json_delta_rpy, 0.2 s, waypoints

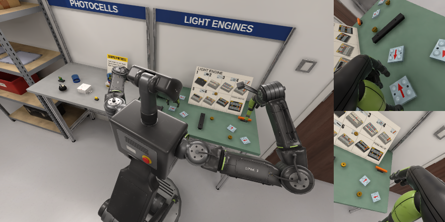R 374 -339 347, 0 1 -100, 100 0 0, 96, tips 15 -12 123, 21 106 124, 4 106 125, -13 107 122, -28 104 102. L 506 138 40, 1 -2 -100, -21 98 -2, 41, tips 15 -8 125, 15 -85 125, 6 -43 74, -10 -40 66, -22 -39 60. Base. Camera -316 -264 870, 62 34 -70, 53 -85 5

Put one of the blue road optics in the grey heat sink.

{"right": {"position": {"x": 0.7, "y": -0.4, "z": -0.4}, "rotation": {"roll": -0.6, "pitch": 0.2, "yaw": 0.0}}, "left": {"position": {"x": -2.9, "y": 1.6, "z": -27.7}, "rotation": {"roll": -0.1, "pitch": 0.1, "yaw": 0.2}, "thumb": {"thumb_x": 0.2, "thumb_y": -0.2, "thumb_z": -0.6}, "index": {"index_x": 0.0, "index_y": -0.2, "index_z": 0.0}, "middle": {"middle_x": 0.5, "middle_y": 0.2, "middle_z": 0.3}, "little": {"little_x": 0.2, "little_y": 0.0, "little_z": 0.1}}, "base": {"forward": 0.2, "left": -0.1, "turn_left": 0.0}}
